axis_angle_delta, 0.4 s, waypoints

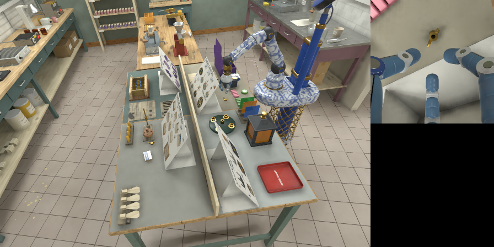R 515 96 105, -1 -1 -100, 86 50 -1, 34, tips 0 -25 147, 21 13 147, -22 13 147. Base. Camera 961 1433 1095, -6 -72 -70, -99 13 -6

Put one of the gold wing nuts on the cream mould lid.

position: -0.1 0.2 -6.9; rotation: 0.15 -0.39 -0.91 1.3; gripper: 3.4; thumb: 0.0 0.1 0.0; index: -0.1 -0.1 0.0; middle: 0.1 -0.1 0.0
base: 0.0 0.0 0.0
